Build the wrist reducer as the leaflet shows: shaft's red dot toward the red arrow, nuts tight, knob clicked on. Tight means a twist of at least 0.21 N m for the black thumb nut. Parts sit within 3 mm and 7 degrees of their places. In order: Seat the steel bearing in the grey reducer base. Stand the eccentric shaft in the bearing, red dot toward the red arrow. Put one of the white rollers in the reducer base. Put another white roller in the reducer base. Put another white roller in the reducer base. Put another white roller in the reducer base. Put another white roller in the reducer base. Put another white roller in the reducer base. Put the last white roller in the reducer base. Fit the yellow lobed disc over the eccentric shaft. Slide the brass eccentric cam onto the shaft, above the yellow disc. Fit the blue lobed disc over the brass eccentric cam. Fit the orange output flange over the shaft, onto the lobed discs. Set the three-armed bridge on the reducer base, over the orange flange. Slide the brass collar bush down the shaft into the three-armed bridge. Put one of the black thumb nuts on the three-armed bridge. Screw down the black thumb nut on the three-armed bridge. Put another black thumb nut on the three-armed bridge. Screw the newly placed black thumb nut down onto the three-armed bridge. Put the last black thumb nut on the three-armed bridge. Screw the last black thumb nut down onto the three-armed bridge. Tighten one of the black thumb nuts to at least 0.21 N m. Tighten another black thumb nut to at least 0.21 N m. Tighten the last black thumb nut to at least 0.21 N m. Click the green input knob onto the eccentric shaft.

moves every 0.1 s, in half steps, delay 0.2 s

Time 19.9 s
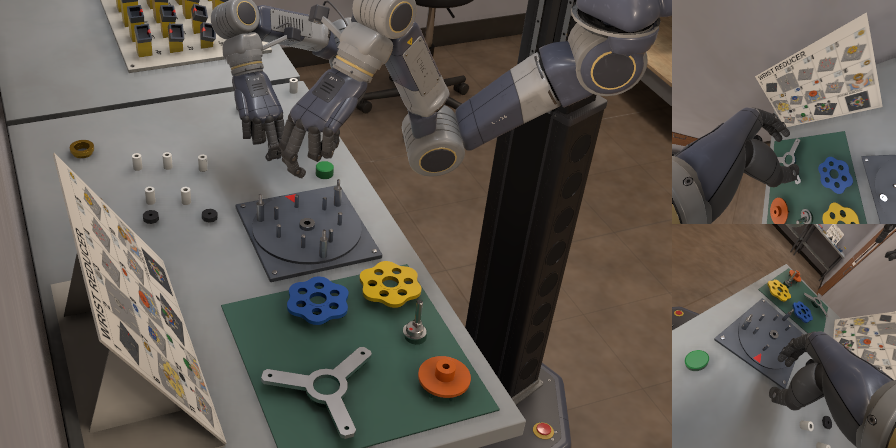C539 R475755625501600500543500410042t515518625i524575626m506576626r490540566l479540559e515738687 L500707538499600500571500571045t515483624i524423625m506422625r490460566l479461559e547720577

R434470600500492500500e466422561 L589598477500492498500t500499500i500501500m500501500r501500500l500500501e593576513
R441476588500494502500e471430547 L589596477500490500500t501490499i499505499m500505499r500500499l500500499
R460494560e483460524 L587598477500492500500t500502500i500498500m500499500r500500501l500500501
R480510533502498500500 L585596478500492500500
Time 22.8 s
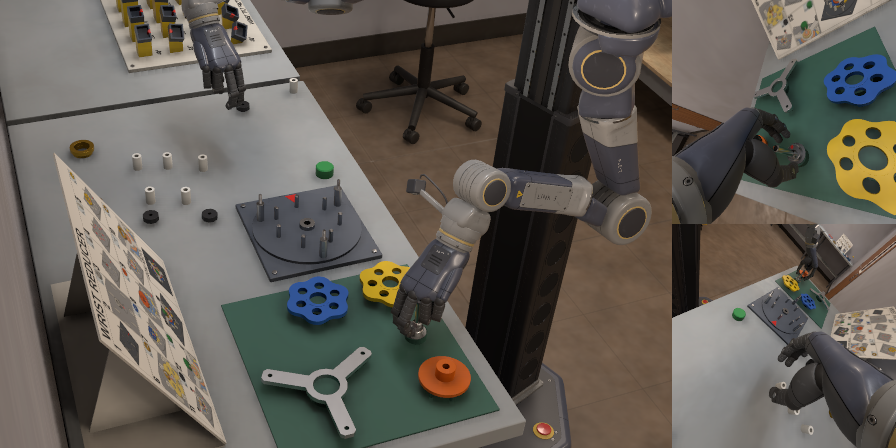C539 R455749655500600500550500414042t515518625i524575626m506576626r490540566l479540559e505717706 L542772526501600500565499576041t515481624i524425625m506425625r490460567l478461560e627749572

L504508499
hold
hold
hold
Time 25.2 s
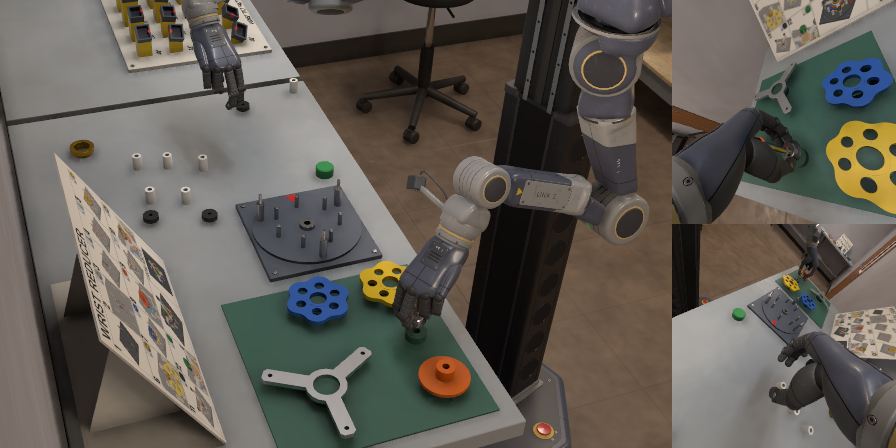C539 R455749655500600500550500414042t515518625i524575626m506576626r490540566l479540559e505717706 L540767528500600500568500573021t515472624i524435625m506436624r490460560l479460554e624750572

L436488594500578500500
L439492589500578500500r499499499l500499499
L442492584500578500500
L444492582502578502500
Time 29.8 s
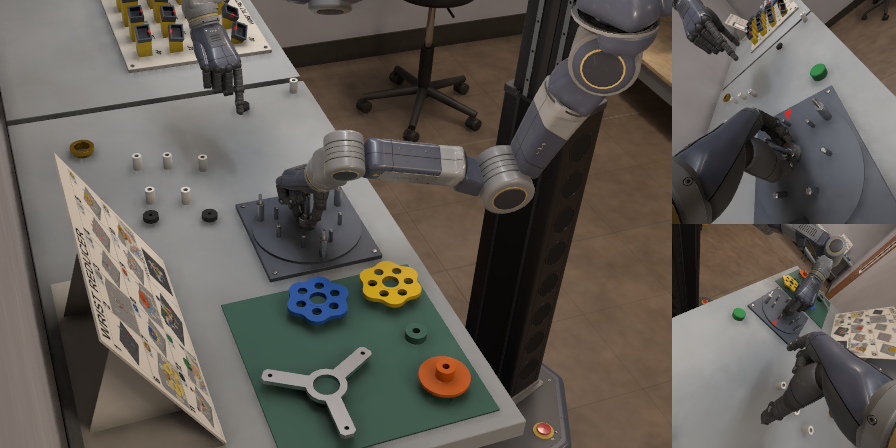C539 R455749655500600500550500414072t515488623i515605624m506544574r490540566l479540559e505717706 L496774594495600500555503417021t515472624i524436626m506436624r490457556l478459551e581745586

R467534405500508500500t500511500i500488500e453504453 Lt500502500i500497500m500497500
R463540395500508500500t500509499i500489500e449502445 L502498500t500503500i500496500m500496500
R460540392498510502500t500510500i500488500e452504439 L504492499t500507499i500492499m500493500r500501502l500501502
R463540395498510502500t500511500i500489500e453502434 L504468499t500506500i500492500m500493501r500501504l500501503
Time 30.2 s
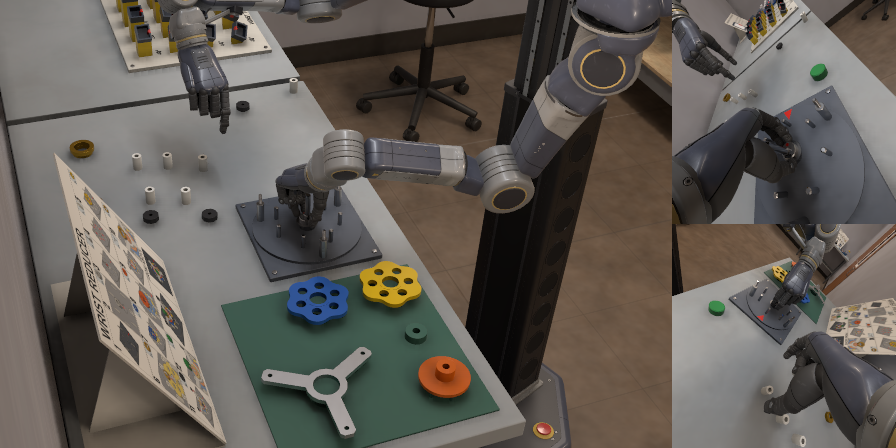C539 R449755639501600501547500412048t515501625i515585626m506544574r490540566l479540559e497719699 L496774594496600500555503417025t515474624i524434626m506435625r490457556l478459551e581745586

R467538405498508502500t500511500i500495500 L504442499m500494501
R478538437498506502500t500510500i500496500 L505412495500496500500i499498500r500501506l501501505
R492536471t500505500i500499500 L513392483500490500500
R500520492i500493499r500500499 L538416447500484500500r500501505l500500503e483492498
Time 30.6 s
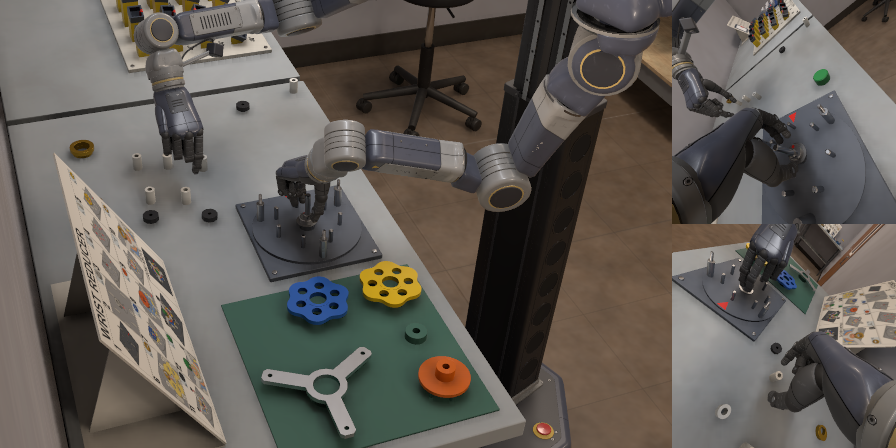C539 R440765617501600500541500409028t515514625i515572626m506544574r490540566l479540559e487719684 L496767593495600500555503417040t515480624i524425626m507427625r490458559l478460554e579744586

Rt500502500i500499500r500501500 L563456411500476498500r500500502l500500502e508506488
R504498499t500504499i500496499 L573482392502470498500r500500502
Rt501511498i501492498m500500498r500500498l500500498 L576494386502468498500
Rt500502500i499501500m500500501r500499500l500499500 L576498386499466496500l500500501
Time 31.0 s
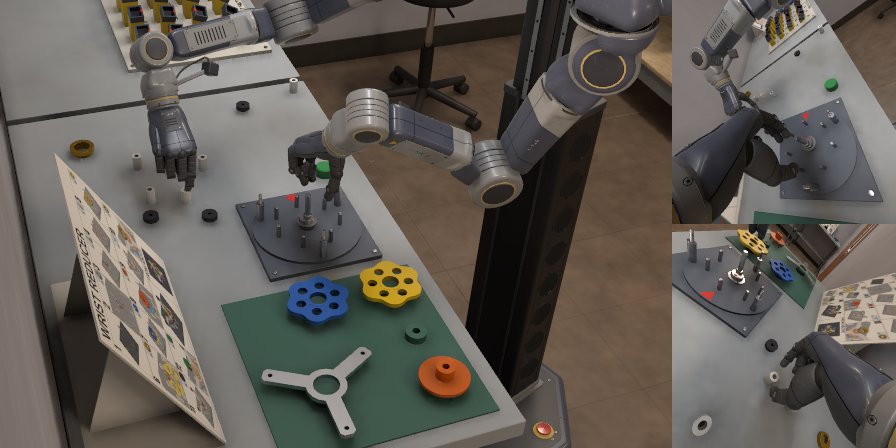C539 R439770613500600500540500408021t515520625i515568625m506544574r490540566l479540559e486720681 L503750582495600499565503424041t515481624i523425625m507425626r490460565l478460558e576743586

Rm500500501r500500501 L576498387499464496500
Rr500500501 L576498387502464498500e508504480
Ri500502500 L576496387502462498500e496500480
Ri500501500 L574498390500462498500e503502465
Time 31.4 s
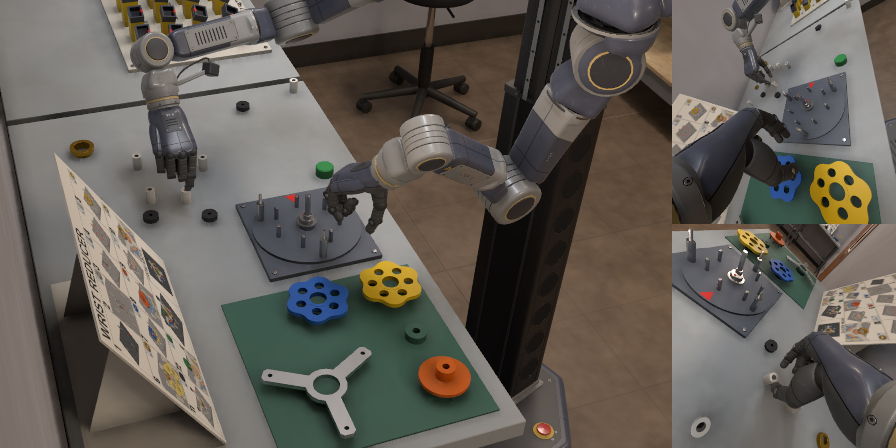C539 R439770613500600500540500408016t515525624i515568625m506544574r490540566l479539559e486720681 L519749557497600499583502444041t515481624i523425625m507425626r490460566l478461559e582746580

L571498393500464498500e519508445
L569498395500466498500e529506434
L570498397502468498500e529502434
L572498397502468498500e525498435
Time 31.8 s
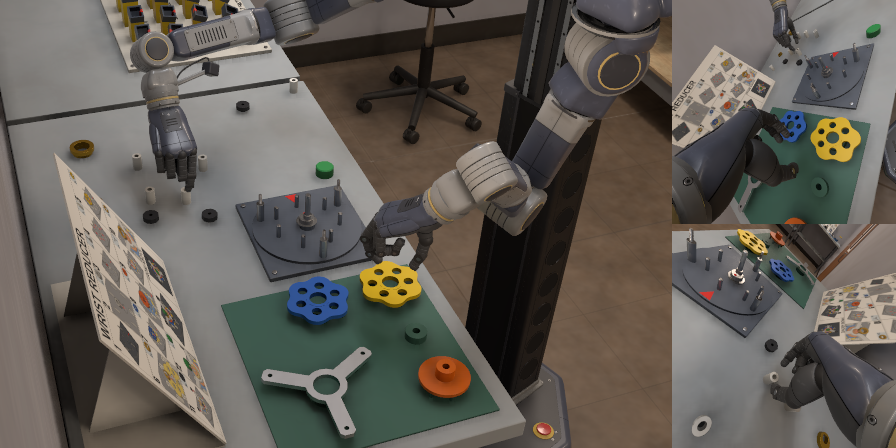C539 R439770613500600500540500408018t515523624i515570625m506544574r490540566l479539559e486720681 L534748533498600499595502469041t515481624i523425625m507425626r490460566l478461560e584747572

L573496392500468498500e521494436
L573496390500470498500e517488435
L571496393500474500500e509484437
L560504416500480500500
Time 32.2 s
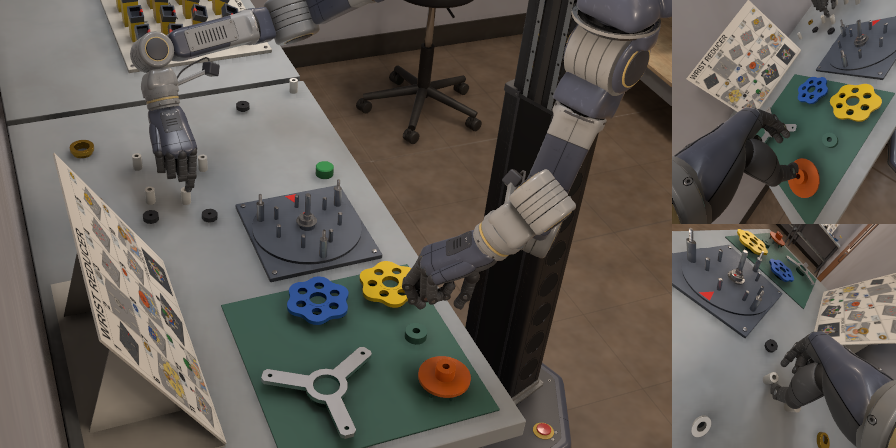C539 R439770613500600500540500408018t515523624i515570625m506544574r490540566l479539559e486720681 L549747509500600500600500493041t515481624i523425625m507425626r490460566l478461560e589747557

L538514447500488498500
L519516475498494498500
L509508494
hold
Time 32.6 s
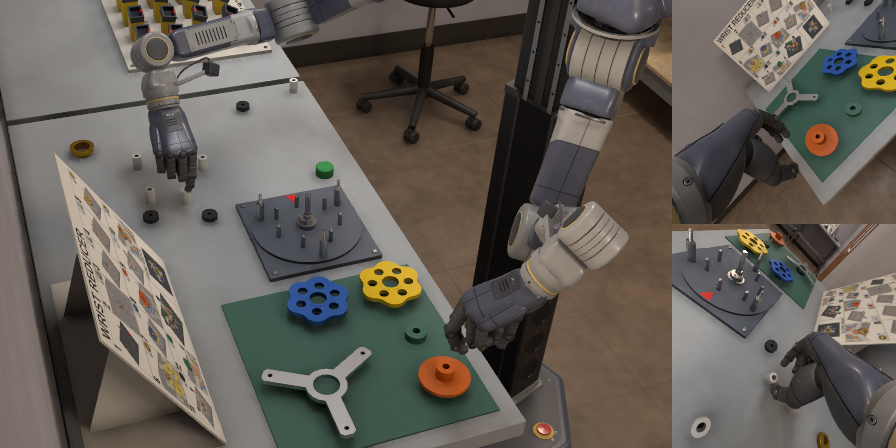C539 R439770613500600500540500408018t515523624i515570625m506544574r490540566l479539559e486720681 L561749490500600501600500508041t515481624i523425625m507425626r490460566l478461560e591744547

hold
hold
hold
hold
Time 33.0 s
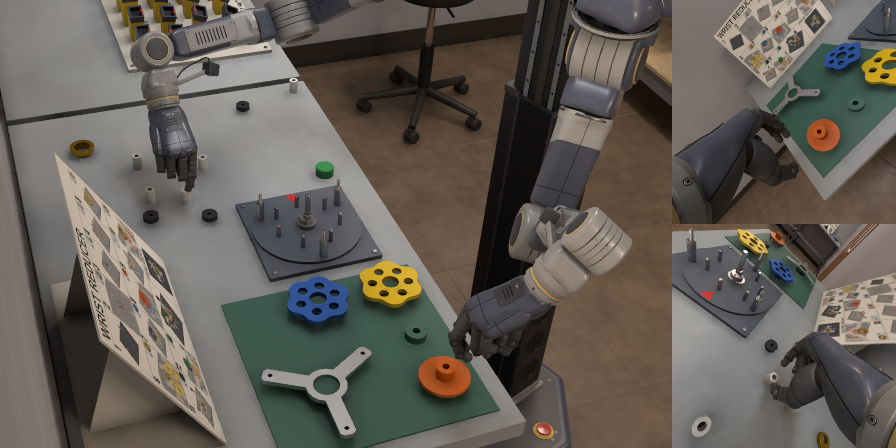C539 R439770613500600500540500408018t515523624i515570625m506544574r490540566l479539559e486720681 L562750490500600500600500509041t515481624i523425625m507425626r490460566l478461560e591745547

R500498502 L500498502
hold
hold
R502502500 L500500500
R502514500
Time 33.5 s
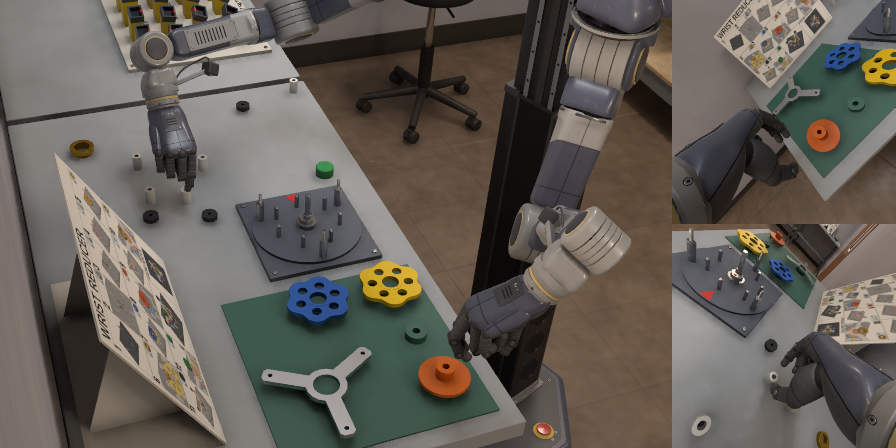C539 R439770613500600500540500408018t515523624i515570625m506544574r490540566l479539559e486720681 L562750490500600500600500509041t515481624i523425625m507425626r490460566l478461560e591745548

R504526499
R504528499
R502526500
R502516500
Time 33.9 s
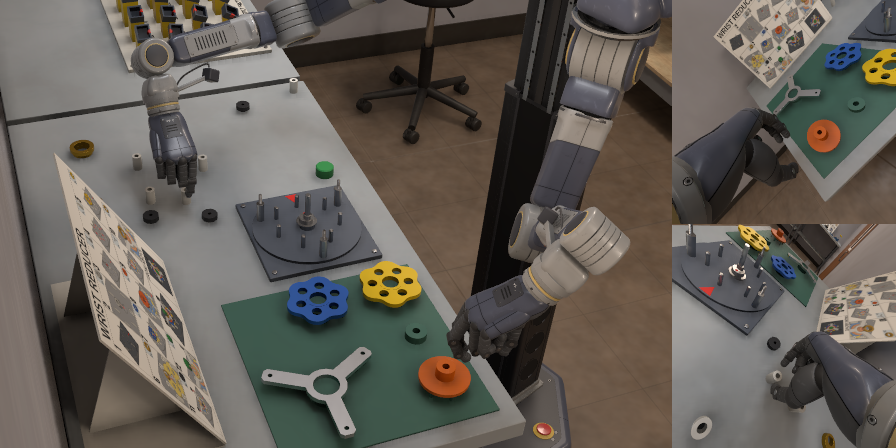C539 R439774613500600500540500408018t515523624i515570625m506544574r490540566l479539559e486721680 L561750490500600500600500509041t515481624i523425625m507425626r490460566l478461560e591745548

hold
hold
Rt500504500i500497500
Rt500505500i500496500
Rt500505500i500496500
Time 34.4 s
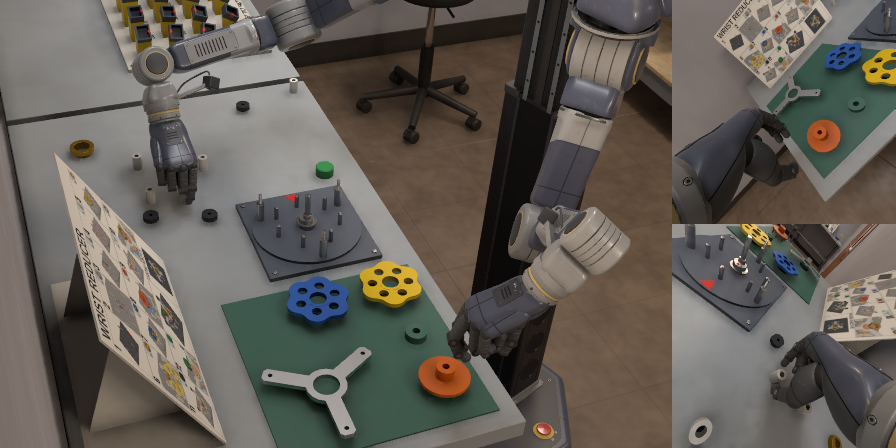C539 R439777612500600500540500408018t515523624i515570625m506544574r490540566l479539559e487723679 L561750490500600500600500509041t515481624i523425625m507425626r490460566l478461560e591745548

Rt500505500i500496500
Rt500504500i500496500
Rt500504500i500496500
Rt500504500i500495500
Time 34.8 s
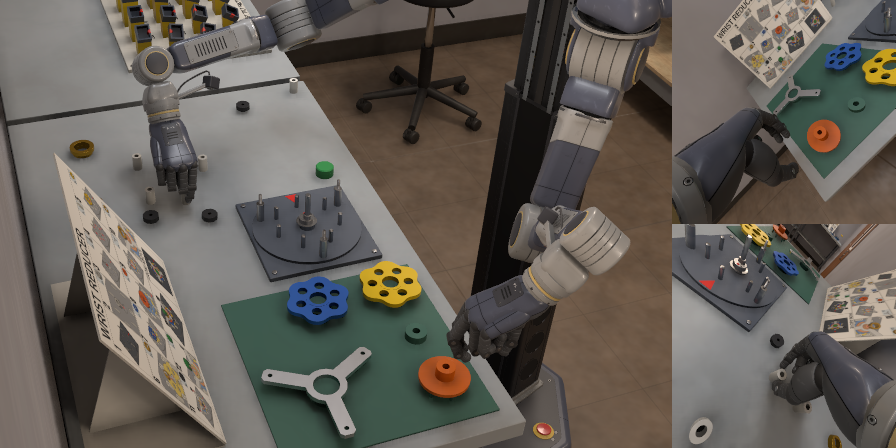C539 R439777613500600500540500408009t515530624i515565625m506544574r490540566l479539559e487723679 L561750490500600500600500509041t515481624i523425625m507425626r490460566l478461560e591745548

Rt500504500i500495500
Rt500502499i500498499
Rt500506498i501494498m500500498r500500498l500501499
Rt501511496i502490496m500500497r500500497l501500497
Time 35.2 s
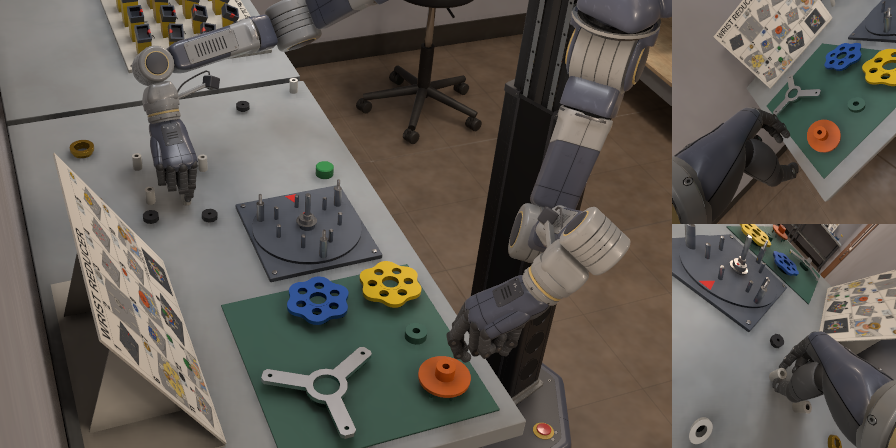C539 R439777613500600500540500408005t515532625i515562626m506544574r490540566l479539559e487723679 L561750490500600500600500509041t515481624i523425625m507425626r490460566l478461560e591745548

Rm500500497r500500497l501501497
R502494502t501511497i502489497m500500497r500500497
R506476499m500500497r500500497l500500498
R515456493m500500497r500500497l500500498e494486511
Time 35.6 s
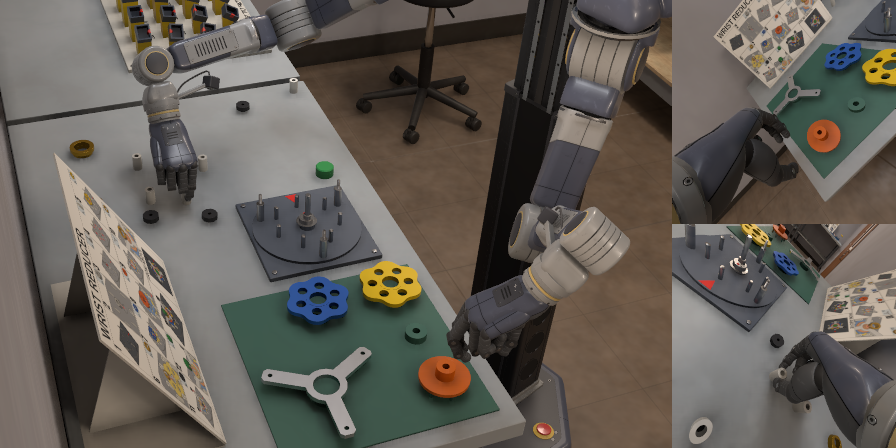C539 R439777613500600500540500408004t515533624i516561625m506544571r490540563l479540556e487723679 L561750490500600500600500509041t515481624i523425625m507425626r490460566l478461560e591745548

R540450477m500500497r500500497l500500498
R566454463500502500500
R578458455500504500500m500500497r500501497l500501498
R582462452
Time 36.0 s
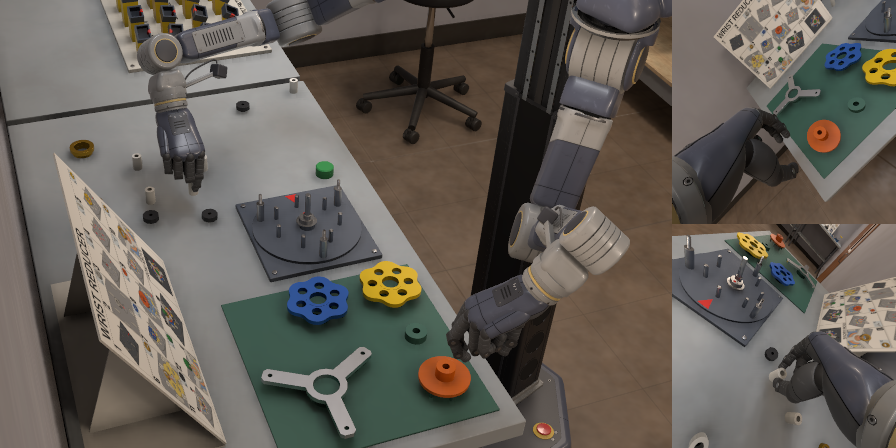C539 R444768609500600500539500408004t515533624i516561625m506544567r490540559l479540554e487721682 L561750490500600500600500509041t515481624i523425625m507425626r490460566l478461560e591744548

R582464452500502500500m500500497l500501498e508508498
R580464452500504500500r499501499e501504496
R580464454e500506490
R580466454500502498500m500501499r499502499l500501499e498508482 L502498502
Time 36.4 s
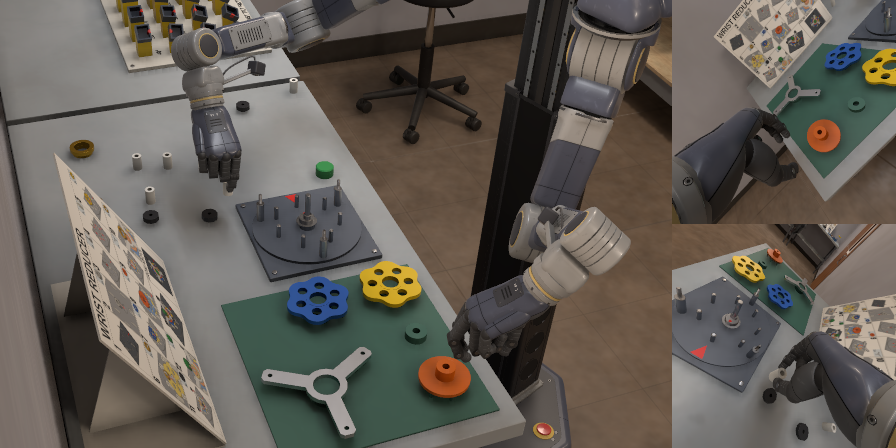C539 R462760598499600500537501407004t515533624i516561625m506544564r490541557l478541552e491725683 L561750489500600500600500509041t515481624i523425625m507425626r490460566l478461560e591744548

R575480457500502498500e498508480
R566498463
R546518474
R526534486
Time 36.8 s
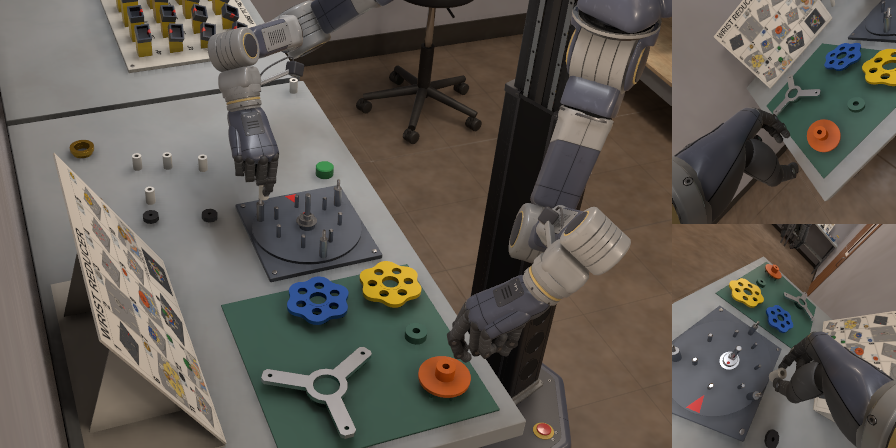C539 R478754588500600501535501406004t515533624i516561625m506545563r490543556l478542551e491726680 L562750490500600500600500509041t515481624i523425625m507425626r490460566l478461560e591744548

R513540495
R506536499
R502522502
hold
